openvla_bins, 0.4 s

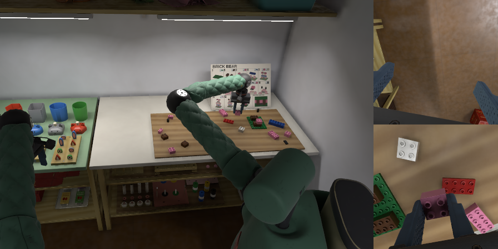R 311 -79 1812, -6 81 58, -100 -8 1, 30. L -515 167 997, -6 81 58, -18 56 -81, 110. Base. Camera 1071, 6 -81 -58

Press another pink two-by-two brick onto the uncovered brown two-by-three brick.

196 120 153 129 112 117 0 128 128 128 128 128 128 255 128 128 128
